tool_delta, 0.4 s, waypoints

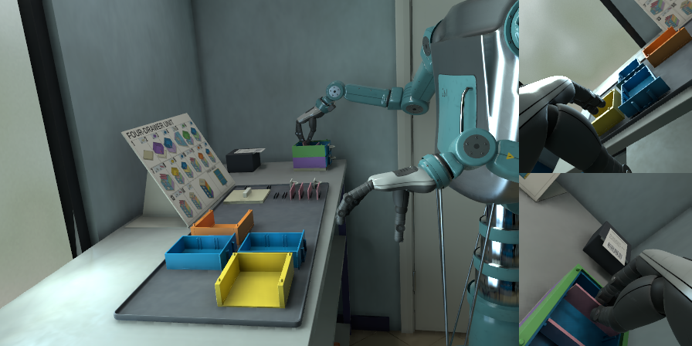R 152 279 1605, -8 99 7, -94 -10 33, 0, tips 15 40 124, 20 52 126, 3 53 125. L 180 302 746, -42 91 1, 91 42 -2, 96, tips 15 12 123, 21 -106 124, 4 -106 125. Base. Camera 1184, -2 23 97, 100 9 0

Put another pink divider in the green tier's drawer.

R500499504500500500500t502516494i500490495m501494497 L500500500 B500500500
